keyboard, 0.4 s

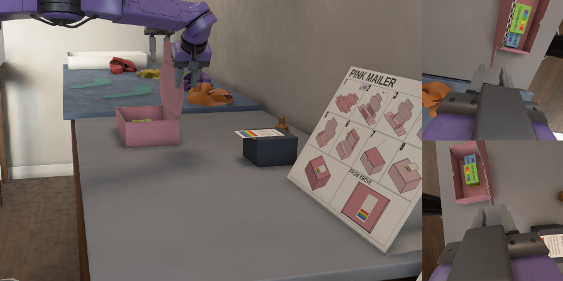R -67 204 1477, -17 81 56, 96 1 28, 35. L -168 167 1822, 4 98 -17, -96 -2 -28, 36. Base. Camera 401, 0 24 97, 100 -1 0

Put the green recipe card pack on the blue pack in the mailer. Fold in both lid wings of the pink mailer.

R> a8 f31 w20 e1 j1 x23 L> d3 f36 s8 e1 x24
